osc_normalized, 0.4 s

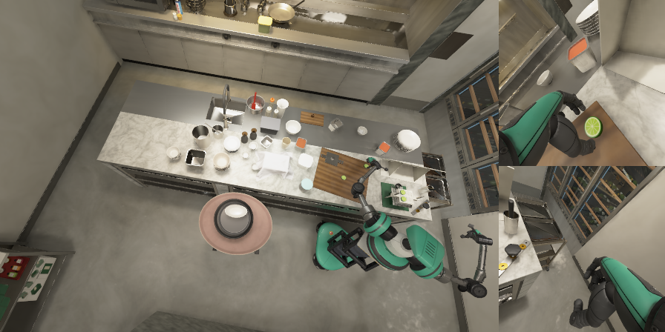R 456 -363 319, -1 0 -100, 92 -39 -1, 26, tips 16 18 107, 16 76 107, 6 43 75, -10 40 66, -21 39 59. L 634 436 59, -1 1 -100, -96 -28 0, 58, tips 15 -10 125, 24 -83 125, 6 -83 125, -10 -40 66, -21 -39 60. Base. Camera -822 833 1925, 30 22 -93, 69 -73 5

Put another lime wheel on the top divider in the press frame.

[0.000, 0.000, 0.000, 0.000, 0.000, 0.000, 0.45, 0.000, 0.000, 0.000, 0.000, 0.000, 0.000, 0.000, 0.000, 0.000, 0.000, 0.000, 0.000, 0.000, 0.000, 0.000, -0.005, -0.001, -0.036, 0.000, 0.000, 0.000, -0.21, 0.000, 0.000, 0.000, 0.000, 0.000, 0.000, 0.000, 0.000, 0.000, 0.000, 0.000, 0.000, 0.000, 0.000, 0.000, 0.000, 0.000, 0.000]
